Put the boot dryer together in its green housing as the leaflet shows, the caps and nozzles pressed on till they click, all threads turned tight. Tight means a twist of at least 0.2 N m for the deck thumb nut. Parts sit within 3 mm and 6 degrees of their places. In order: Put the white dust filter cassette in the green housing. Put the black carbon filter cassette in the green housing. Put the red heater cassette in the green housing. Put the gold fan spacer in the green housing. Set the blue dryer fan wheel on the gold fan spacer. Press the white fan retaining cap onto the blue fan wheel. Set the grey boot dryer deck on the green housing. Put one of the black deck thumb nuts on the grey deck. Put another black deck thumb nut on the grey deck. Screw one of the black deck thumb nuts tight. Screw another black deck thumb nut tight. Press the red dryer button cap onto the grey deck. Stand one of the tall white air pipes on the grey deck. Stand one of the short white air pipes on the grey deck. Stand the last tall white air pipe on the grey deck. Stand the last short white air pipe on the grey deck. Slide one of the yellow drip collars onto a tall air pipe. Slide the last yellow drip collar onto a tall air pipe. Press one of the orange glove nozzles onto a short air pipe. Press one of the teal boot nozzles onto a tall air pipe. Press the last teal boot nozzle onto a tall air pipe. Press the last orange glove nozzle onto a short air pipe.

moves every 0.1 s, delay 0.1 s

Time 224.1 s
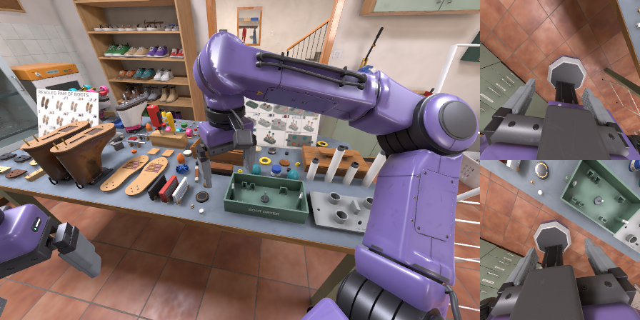C536 R494567322500600500586500550094e575532312 L434572270500600500586500550094e388534202

hold
R500499500 L500499500
R500495500e500495500 L500495500e500495500
R500489500e500489500 L500489500e500489500
R500483500e500482500 L500483500e500482500
R500477500e500477500 L500477500e500477500
R500472500e500473499 L500472500e501474500
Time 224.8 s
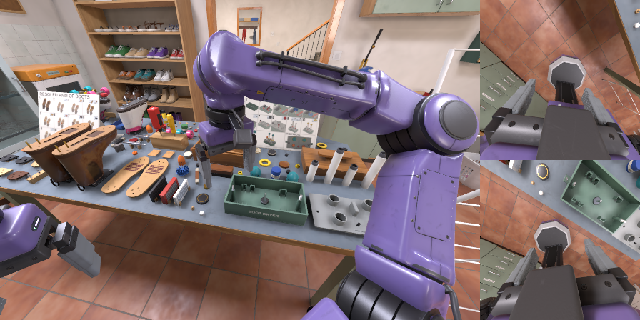C536 R494566322500600500586500550094e575532312 L434572270500600500586500550094e388534202

R500468500e499471498 L500468500e501472500
R500468500e499471498 L500468500e501472500
R500470499e500472499 L500470500e501472500
R500472500e500473500 L500472500e500473500
R500473500e500473500 L500473500e500473500
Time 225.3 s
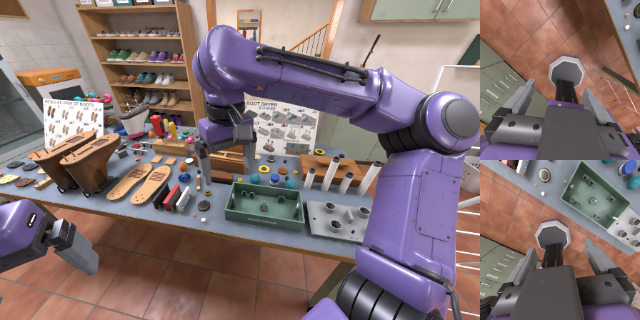C536 R494565322500600500586500550094e574532311 L434570270500600500586500550094e388535202

R500474500e500474500 L500474500e500473500
R500474500e500474500 L500474500e500473500
R500474500e500474500 L500474499e500474500
R500475500e500474500 L500475499e500474500
R500474500e500474500 L500474500e500474500
